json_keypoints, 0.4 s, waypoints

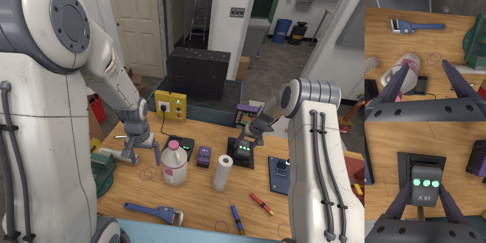R 809 -224 78, 7 15 -99, 13 98 16, 60. L 581 185 220, 0 0 -100, 0 100 0, 80. Camera 243 10 752, 72 9 -68, 12 -99 0
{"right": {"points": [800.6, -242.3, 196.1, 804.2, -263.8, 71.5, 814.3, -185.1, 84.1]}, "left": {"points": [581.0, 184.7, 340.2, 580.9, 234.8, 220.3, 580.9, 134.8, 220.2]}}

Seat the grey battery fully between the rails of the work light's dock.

{"right": {"points": [804.0, -220.6, 212.5, 805.5, -256.3, 92.7, 816.8, -187.1, 92.8]}, "left": {"points": [580.5, 184.8, 340.4, 580.5, 234.8, 220.4, 580.5, 134.8, 220.4]}}
